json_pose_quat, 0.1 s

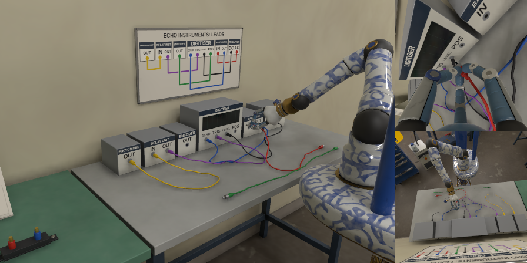R 616 -114 972, 80 19 -58, -56 -14 -82, 5, tips 0 -7 145, 12 4 146, -12 3 146. Base. Camera -330 1025 1435, 72 -61 -33, -64 -77 2
{"arm": {"position": [0.616, -0.114, 0.972], "rotation": [0.359, -0.699, 0.547, -0.288], "gripper": 0.005, "thumb": [0.000, -0.007, 0.145], "index": [0.012, 0.004, 0.146], "middle": [-0.012, 0.003, 0.146]}, "base": [0.000, 0.000, 0.000]}

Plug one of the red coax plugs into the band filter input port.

{"arm": {"position": [0.639, -0.157, 0.957], "rotation": [0.338, -0.667, 0.586, -0.311], "gripper": 0.000, "thumb": [0.000, 0.000, 0.141], "index": [-0.010, -0.004, 0.133], "middle": [0.010, -0.003, 0.133]}}
